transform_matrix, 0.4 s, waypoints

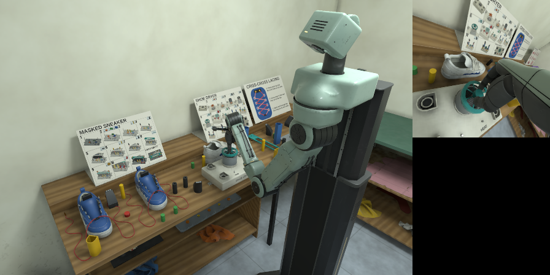R -97 -569 160, 0 0 -100, -71 -70 0, 11, tips 20 34 149, 22 74 150, 8 54 76, -14 52 67. Base. Camera 837 419 952, -54 -70 -47, -79 62 -1
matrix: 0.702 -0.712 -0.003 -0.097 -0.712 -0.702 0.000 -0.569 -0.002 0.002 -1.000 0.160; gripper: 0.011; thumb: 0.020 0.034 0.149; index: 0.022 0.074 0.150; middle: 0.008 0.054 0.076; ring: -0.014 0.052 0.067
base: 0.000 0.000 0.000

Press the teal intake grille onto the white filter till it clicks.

matrix: 0.677 -0.736 -0.012 -0.098 -0.736 -0.677 -0.008 -0.570 -0.002 0.014 -1.000 0.149; gripper: 0.000; thumb: 0.024 0.062 0.139; index: 0.026 0.048 0.140; middle: 0.008 0.053 0.077
